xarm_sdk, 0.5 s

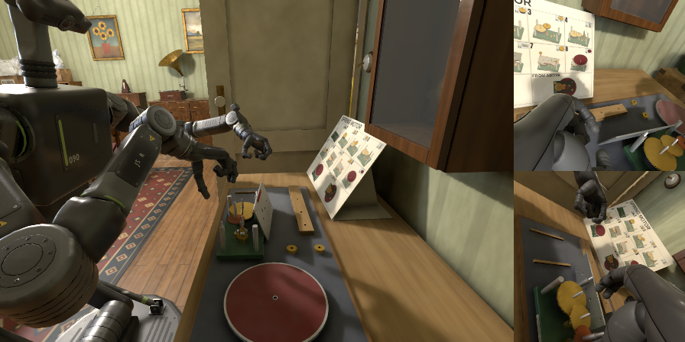R 449 -26 170, 24 3 -97, 65 74 19, 69, tips 15 4 125, 23 89 125, 6 87 125, -10 40 66, -22 39 60. L 536 212 161, -15 -79 -60, -99 17 1, 13, tips 17 -27 106, 17 -66 108, 6 -43 75, -10 -40 66, -21 -39 60. Base. Camera 568 -627 431, -3 94 -35, 100 2 -3
right.set_servo_cartesian([449.5, -25.7, 170.2, 169.1, 9.3, 136.9])
right.set_gripper_position(614)
right.move_thumb(15.1, 3.9, 124.6)
right.move_index(23.3, 89.3, 125.4)
right.move_middle(6.1, 87.2, 125.4)
right.move_ring(-10.2, 40.0, 66.3)
right.move_little(-21.7, 38.7, 60.0)
left.set_servo_cartesian([536.4, 211.7, 161.2, 178.7, -53.4, -98.8])
left.set_gripper_position(115)
left.move_thumb(17.2, -26.9, 106.3)
left.move_index(17.4, -66.5, 107.8)
left.move_middle(6.2, -43.3, 74.6)
left.move_ring(-9.8, -40.5, 66.1)
left.move_little(-21.2, -39.0, 59.6)
base.move(0.0, 0.0, 0.0)

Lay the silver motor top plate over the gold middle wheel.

right.set_servo_cartesian([461.0, -25.3, 167.7, 170.2, 0.7, 117.8])
right.set_gripper_position(470)
right.move_thumb(15.2, 12.6, 124.6)
right.move_index(23.3, 79.9, 125.4)
right.move_middle(6.1, 77.7, 125.4)
right.move_ring(-10.3, 40.0, 66.4)
right.move_little(-21.5, 38.7, 60.0)
left.set_servo_cartesian([536.5, 214.6, 159.8, 179.5, -55.0, -99.4])
left.set_gripper_position(114)
left.move_index(17.4, -66.5, 107.7)
left.move_middle(5.9, -43.4, 74.1)
left.move_ring(-9.8, -40.7, 66.1)
left.move_little(-21.2, -39.0, 59.8)
base.move(0.1, 0.2, 0.0)
